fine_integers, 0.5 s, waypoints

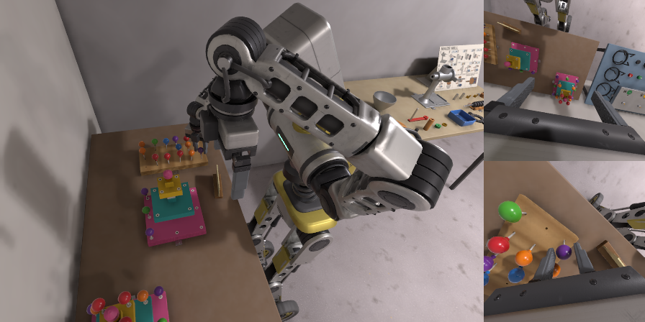R 284 -387 81, -5 6 -100, -78 62 8, 36. L 345 209 606, 0 0 -100, 0 100 0, 110. Base. Camera 451 530 962, -27 -65 -71, -95 29 9
28390,-38677,8137,13537,-28052,-1151,3637,34506,20923,60587,13,-31415,27,11000,0,0,0

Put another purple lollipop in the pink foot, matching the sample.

28531,-38747,9519,13542,-28047,-1144,2337,34532,20902,60584,13,-31413,27,11000,0,1,4
